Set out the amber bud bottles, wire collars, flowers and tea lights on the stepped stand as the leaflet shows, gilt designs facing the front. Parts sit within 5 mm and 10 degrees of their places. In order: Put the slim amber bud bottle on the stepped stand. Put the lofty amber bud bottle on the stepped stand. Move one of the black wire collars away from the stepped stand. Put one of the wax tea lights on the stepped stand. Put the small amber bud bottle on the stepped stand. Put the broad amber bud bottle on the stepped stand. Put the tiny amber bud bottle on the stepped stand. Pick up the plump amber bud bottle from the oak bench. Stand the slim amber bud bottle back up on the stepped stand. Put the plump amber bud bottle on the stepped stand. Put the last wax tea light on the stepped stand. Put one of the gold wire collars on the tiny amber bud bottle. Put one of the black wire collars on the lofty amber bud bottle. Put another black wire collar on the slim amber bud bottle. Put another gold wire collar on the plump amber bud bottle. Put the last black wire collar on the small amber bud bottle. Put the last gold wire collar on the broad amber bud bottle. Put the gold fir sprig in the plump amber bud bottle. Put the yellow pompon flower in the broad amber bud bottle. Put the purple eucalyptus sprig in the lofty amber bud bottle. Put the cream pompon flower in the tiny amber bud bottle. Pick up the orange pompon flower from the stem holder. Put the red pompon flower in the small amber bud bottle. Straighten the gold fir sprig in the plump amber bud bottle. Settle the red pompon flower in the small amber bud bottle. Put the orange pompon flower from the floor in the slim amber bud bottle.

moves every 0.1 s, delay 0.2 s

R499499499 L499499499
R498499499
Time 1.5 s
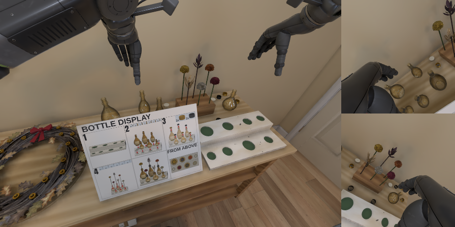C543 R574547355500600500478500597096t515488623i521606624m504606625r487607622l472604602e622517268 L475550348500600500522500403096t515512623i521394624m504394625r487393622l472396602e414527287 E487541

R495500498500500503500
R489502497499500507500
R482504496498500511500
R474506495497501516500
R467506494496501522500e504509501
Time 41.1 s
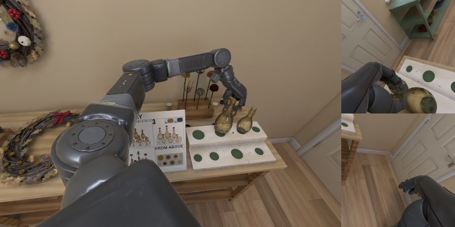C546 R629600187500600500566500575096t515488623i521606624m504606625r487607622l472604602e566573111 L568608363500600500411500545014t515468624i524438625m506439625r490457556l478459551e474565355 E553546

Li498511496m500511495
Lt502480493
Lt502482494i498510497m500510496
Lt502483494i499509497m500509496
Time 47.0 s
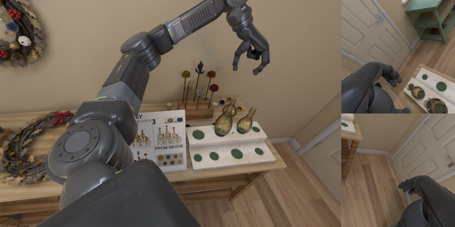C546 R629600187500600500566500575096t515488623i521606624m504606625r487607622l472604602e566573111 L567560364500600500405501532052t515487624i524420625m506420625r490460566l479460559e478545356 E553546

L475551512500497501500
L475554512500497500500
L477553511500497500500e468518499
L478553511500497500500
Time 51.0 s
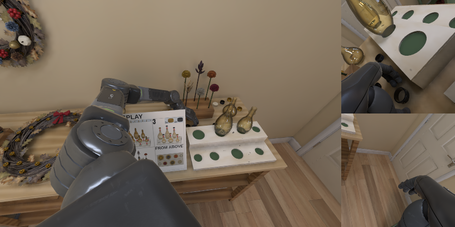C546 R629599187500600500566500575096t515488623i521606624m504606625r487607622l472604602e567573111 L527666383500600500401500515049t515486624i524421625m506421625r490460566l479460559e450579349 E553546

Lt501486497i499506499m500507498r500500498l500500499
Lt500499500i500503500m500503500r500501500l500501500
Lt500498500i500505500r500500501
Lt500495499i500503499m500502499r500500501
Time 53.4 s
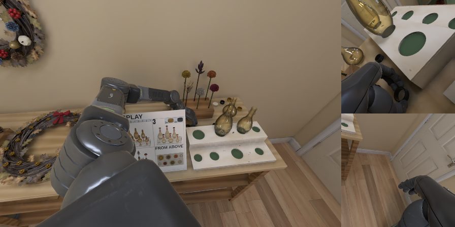C546 R630599187500600500566500575096t515488623i521606624m504606625r487607622l472604602e567573111 L527665382500600500401500515025t516472624i524432625m506431625r490457556l478458551e450579349 E553546

L486466500500512500500t501486496i499507498
L481480500500517500500t500488497i499506499m500507498
L477494499499520500500t500489497i499505499m500506498
L476499500499520500500t500490497
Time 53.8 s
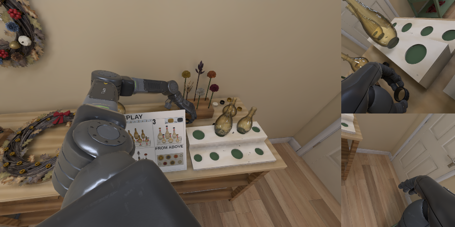C546 R630600187500600500566500575096t515488623i521606624m504606625r487607622l472604602e567573111 L523651382500600500404500527025t516472624i524432625m506432625r490457556l478458551e445572350 E553546

L476500500499520500500t500490498
L477499500500520500500t500491498i499505499m500505499
L477500499500520500500t501490498
L477501499500520501500
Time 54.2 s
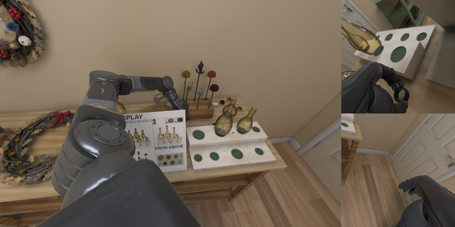C546 R630600187500600500566500575096t515488623i521606624m504606625r487607622l472604602e567573111 L513651382501600500415501553026t515473624i524432625m506432625r490457556l478458551e444572349 E553546

L478508499500519501500t501490498i499504499m500505498
L480520500500517501500t500492498
L485529500499514500500t500493498i499503499m500504498e516513501
L493529500499508500500m500503499
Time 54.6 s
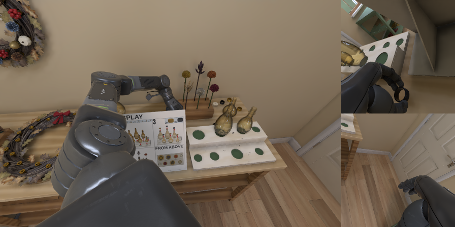C546 R630600187500600500566500575096t515488623i521606624m504606625r487607622l472604602e567573111 L503653382500600500433500574026t516473624i524432625m506431625r490457556l478458551e445573350 E553546

L499520500t500492498
L500510499t501488497i499505499m500506498
Lt501484495i499508498m500508497
Lt501483495
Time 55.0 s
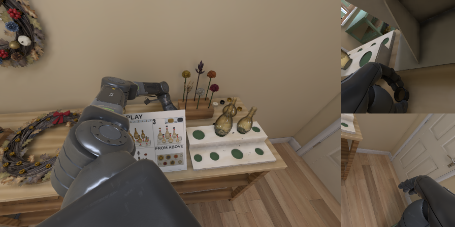C546 R629599187500600500566500575096t515488623i521606624m504606625r487607622l472604602e567573111 L500663381500600499440501580027t516473624i524431625m506431625r490457556l478458551e451578350 E553546

Li499509498m500509497
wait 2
L501499501
hold
Lt501485496i498508498
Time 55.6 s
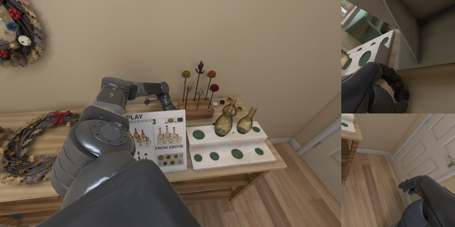C546 R630599187500600500566500575096t515488623i521606624m504606625r487607622l472604602e567573111 L500663381500600499440501580025t516472624i524432625m506432625r490457556l478458551e451578350 E553546

L501499500
Lt501486497m500508498
Li499507499m500507498
L500500500t500487497
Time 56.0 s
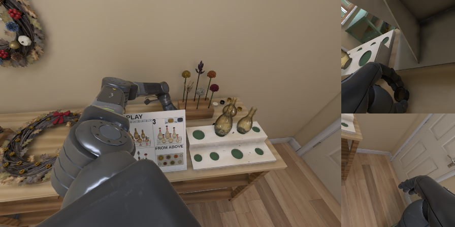C546 R630599187500600500566500575096t515488623i521606624m504606625r487607622l472604602e567573111 L500663382500600499440501580025t516472624i524432625m506432625r490457556l478458551e451578350 E553546

L500505500t500488497i499505499m500506498
L500510500t500492498i499504499m500504499
L501508499t500497500i500501500m500501500
L500503500t500501500i500499500m500499500
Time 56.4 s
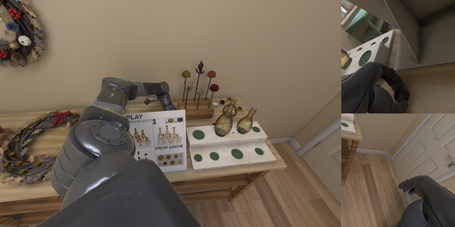C546 R630599187500600500566500575096t515488623i521606624m504606625r487607622l472604602e567573111 L500664382500600499440501580026t516473624i524432626m506432625r490457556l478458551e451579350 E553546

Lt500501500m500499500
Lt500501500i500498500m500498500
Lt500502500i500498500m500498500
Lt500506500i500494500m500494500r500501501l500501501
Lt500508500i500494500m500494500r500502504l500501504
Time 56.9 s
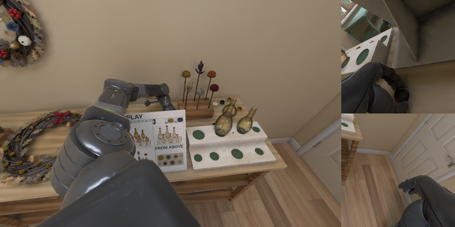C546 R630599187500600500566500575096t515488623i521606624m504606625r487607622l472604602e567573111 L500666382500600499440501580030t516475624i524430626m506429626r490457556l478458551e452580349 E553546

Lm500496500r500501503l500501503
Lr500501507l501501505
Ll501501504
Ll501501504
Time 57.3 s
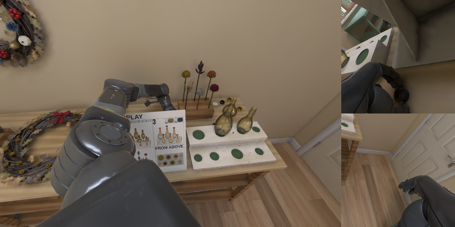C546 R630599187500600500566500575096t515488623i521606624m504606625r487607622l472604602e567573111 L500666382500600499440501580043t516482625i524424626m506424626r490459560l478460554e452580349 E553546

Lr500500502
Lt499500500r500500502l500500502
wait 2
L500488500t500505500i499495500m500495500
L500475500
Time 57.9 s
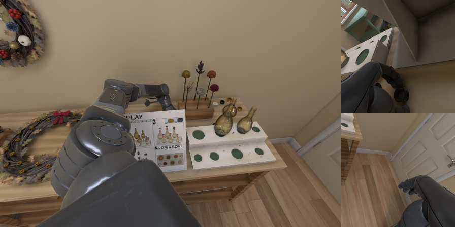C546 R630599187500600500566500575096t515488623i521606624m504606625r487607622l472604602e567573111 L500666382500600499440501580044t515483624i524424626m506424626r490459566l478461560e452580349 E553546

L500461502500498500500
L501457503500494500500
L500466508500488500500
L500480513500483500500
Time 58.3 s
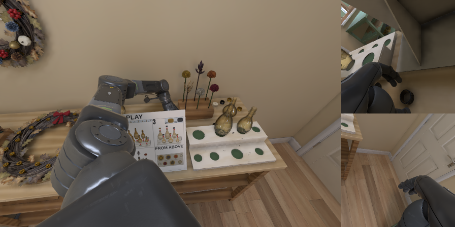C546 R629599187500600500566500575096t515488623i521606624m504606625r487607622l472604602e567573111 L500657382500600500440500580053t515487624i523419626m507419626r490459566l478461560e448575350 E553546

L500492517500480500500
L501498518500479500500
L500500518500479500500
L500500517500479500500
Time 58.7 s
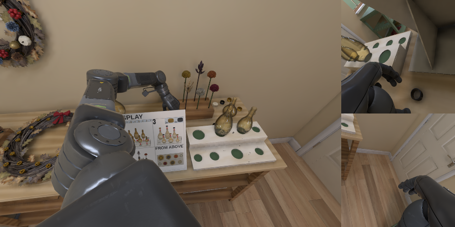C546 R630599187500600500566500575096t515488623i521606624m504606625r487607622l472604602e567573111 L500648386500600500424500565054t515487624i523419626m507419626r490459566l478461560e442570349 E553546

L500500517500480500500
L500500518500480500500e497495499
L500501518500480500500
L500500518501479500500
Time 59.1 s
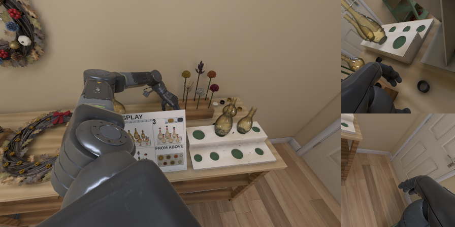C546 R630599187500600500566500575096t515488623i521606624m504606625r487607622l472604602e567573111 L500648393500600499408500540054t515487624i523419626m507419626r490459566l478461560e441570348 E553546

L500501517500480500500
L500500517500480500500
L500500517500480500500
L500500517501480501500
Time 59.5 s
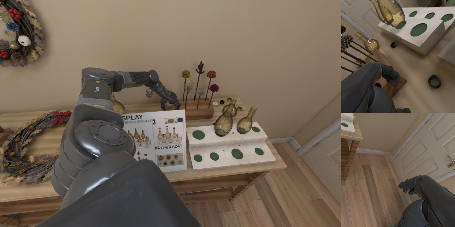C546 R630600187500600500566500575096t515488623i521606624m504606625r487607622l472604602e567573111 L500648401500600499401500512054t515487624i523419626m507419626r490459566l478461560e439569348 E553546

L500500517501480501500
L501500517500480500500
L500500518500479500500
L500500518501479500500
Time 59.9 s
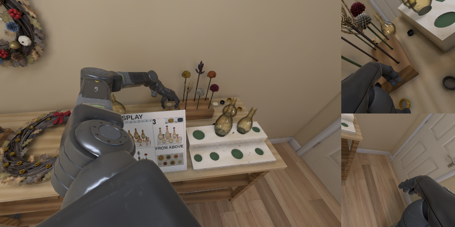C546 R630600187500600500566500575096t515488623i521606624m504606625r487607622l472604602e567573111 L499649408500600499401500484054t515487624i523419626m507419626r490459566l478461560e439568348 E553546

L500500517501480500500
L500500517500480500500
L501500518500479500500
L501500518500479501500
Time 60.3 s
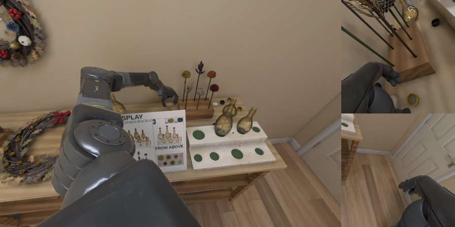C546 R630600187500600500566500575096t515488623i521606624m504606625r487607622l472604602e567573111 L499649415500600499410500456054t515487624i523419626m507419626r490459566l478461560e439568348 E553546

L501500518501480501500
L500500518501480500500e509496504
L500500517500480500500
L500500517500479500500
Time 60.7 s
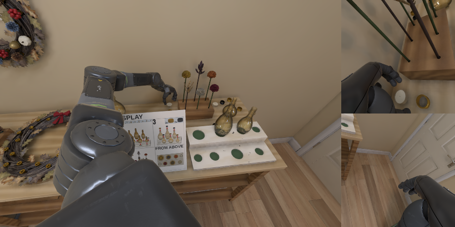C546 R630600187500600500566500575096t515488623i521606624m504606625r487607622l472604602e567573111 L499649422500600499426499432054t515487624i523419626m507419626r490459566l478461560e442568349 E553546

L500505517500479500500
L500509516500481500500
L501516511500487501500
L500521505501493501500
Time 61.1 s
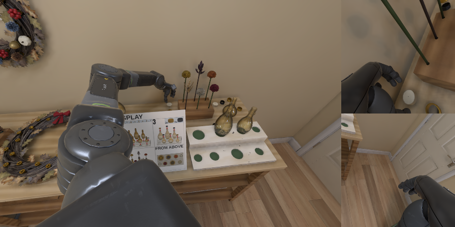C546 R630600187500600500566500575096t515488623i521606624m504606625r487607622l472604602e567573111 L498650429500600499449500414054t515487624i523419626m507419626r490459566l478461560e447567351 E553546

L500516501
hold
hold
L500499500
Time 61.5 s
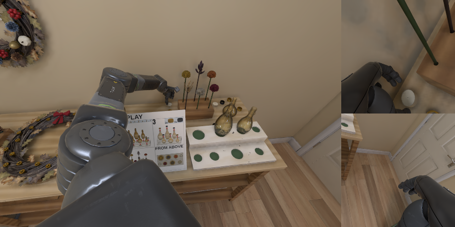C546 R629600187500600500566500575096t515488623i521606624m504606625r487607622l472604602e567573111 L498657432500600500460500408054t515487624i523419626m507419626r490459566l478461560e452571352 E553546

hold
hold
L501508501
L501516501
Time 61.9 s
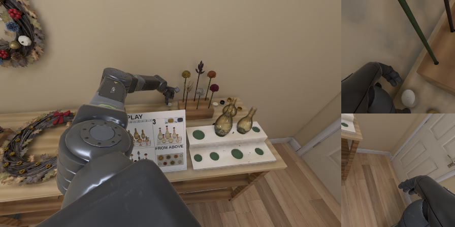C546 R630600187500600500566500575096t515488623i521606624m504606625r487607622l472604602e567573111 L498657432500600500460500408054t515487624i523419626m507419626r490459566l478461560e452571352 E553546

L501520500
L500517500500500500500
L500510500
hold
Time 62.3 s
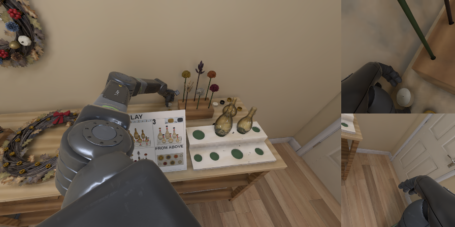C546 R629600187500600500566500575096t515488623i521606624m504606625r487607622l472604602e567573111 L499663432500600500460500408054t515487624i523419626m507419626r490459566l478461560e455575352 E553546

hold
Lt500496500i500503500m500503500
Lt500494500i500508500m500509500
Lt500494500i500511500m500507500
Lt500495500i500506500m500506500
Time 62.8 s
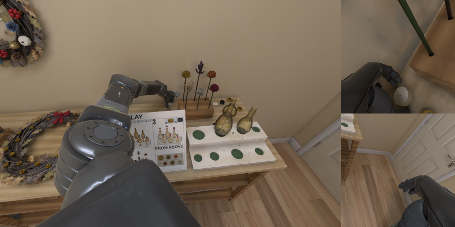C546 R630600187500600500566500575096t515488623i521606624m504606625r487607622l472604602e567573111 L499665432500600500460500408051t515486624i523420626m506420626r490459566l478461560e457577351 E553546

Lt500496500i500504500m500504500
Lt500496500
Lt500499500i500502500m500501500
Lt500492499i500506499m500504499r500500499l501500499
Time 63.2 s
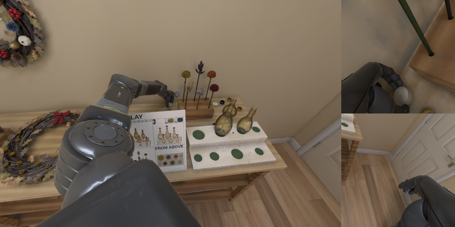C546 R630600187500600500566500575096t515488623i521606624m504606625r487607622l472604602e567573111 L499665432500600500460500408036t515480625i523429626m506428626r490459566l478461560e457577351 E553546

Lt501485497i499509498m500508498r500500497l501500497
Lt501484496i499509498m500508497
Lt501487497m500507498r500500497
Lt501491499i500506499m500505499r500500497l501500498
Lt501494499i500505499m500504499l501500498
Lt500495499i500504499m499503499r500500497l500500498
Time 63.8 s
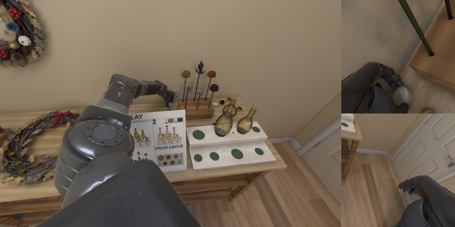C546 R630600187500600500566500575096t515488623i521606624m504606625r487607622l472604602e567573111 L499665432500600500460500408032t515477624i523431626m507431625r490459563l479461557e457577351 E553546

L500492500t500496499i500503499m499502499r500499498l500499498
L500480500t500497500i500502500m500501500r500499499l500499499
L500464500r500500501l500500501
L501450500t501497500r500500502l500500502e478469501
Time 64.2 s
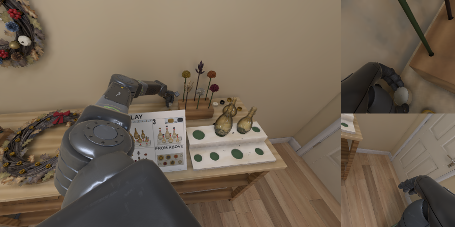C546 R629600187500600500566500575096t515488623i521606624m504606625r487607622l472604602e567573111 L499664432500600500460500408033t515479624i524432625m506431625r490459560l479460555e456577351 E553546

L501441500r500500503l500501503
L501440499
L501439499t500498499r500500502
L501440500
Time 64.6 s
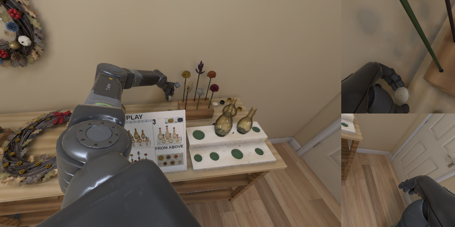C546 R630600187500600500566500575096t515488623i521606624m504606625r487607622l472604602e567573111 L498646433500600500460500408034t515480625i524431626m507431626r490459562l479460556e448566352 E553546

L501440500l500500501
L501440500r500500501
L502441496
L505443488500501500500
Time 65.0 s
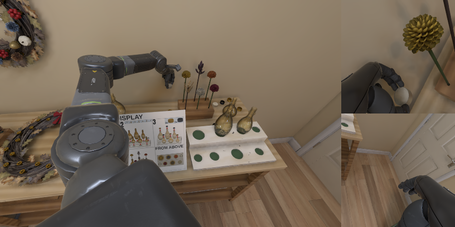C546 R630600187500600500566500575096t515488623i521606624m504606625r487607622l472604602e567573111 L499622432500600500460500408034t515480624i524432626m507431626r490459564l478461557e441558350 E553546

L511454474500502500500
L516470459499503500500
L520485448499504500500
L521493444499504500500
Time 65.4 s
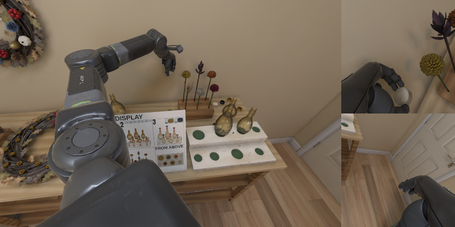C546 R630600187500600500566500575096t515488623i521606624m504606625r487607622l472604602e567573111 L500600427500600500459500409034t515480624i524432626m507431626r490459564l478461558e436554348 E553546

L521497443500504500500
L522499443499505500500
L522499443499505500500
L522499444499504500500
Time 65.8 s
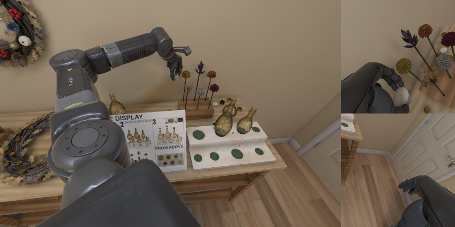C546 R630600187500600500566500575096t515488623i521606624m504606625r487607622l472604602e567573111 L508595406500600501454501411034t515480624i524432626m507431626r490459564l478461558e429553344 E553546

L522498443499504500500
L522498443499505500500
L522498445499505500500
L522498445499504500500
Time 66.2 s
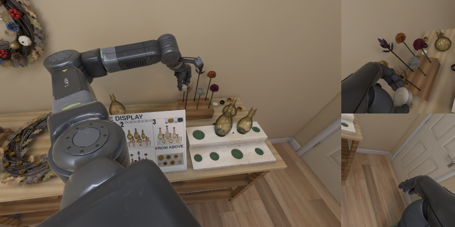C546 R630600187500600500566500575096t515488623i521606624m504606625r487607622l472604602e567573111 L516595383500600501449501414034t515480624i524432626m507431626r490459564l478461558e427553343 E553546

Re500501500 L522498444499504500500e519498511
L521498444499504501500e525496513
L521498445499505501500e531496514
L521501445499505501500e538498516
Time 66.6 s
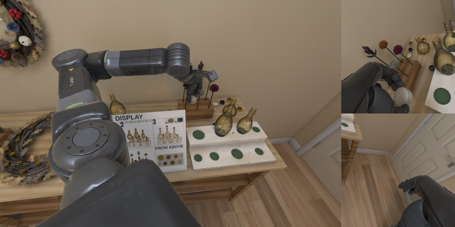C546 R630600187500600500566500575096t515488623i521606624m504606625r487607622l472604602e567573111 L525594360501600500444501417034t515480624i524432626m507431626r490459564l478461558e432553346 E553546

L519512451499504500500e539500514
L515529462500503500500
L510546476
L504555490499501500500
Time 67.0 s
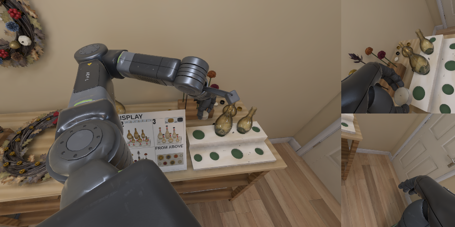C546 R629599187500600500566500575096t515488623i521606624m504606625r487607622l472604602e567573111 L533594338500600500439500421034t515480624i524432626m507431626r490459564l478461558e446552353 E553546

L501559498
L499559501
L499559501
L500560501e507521499
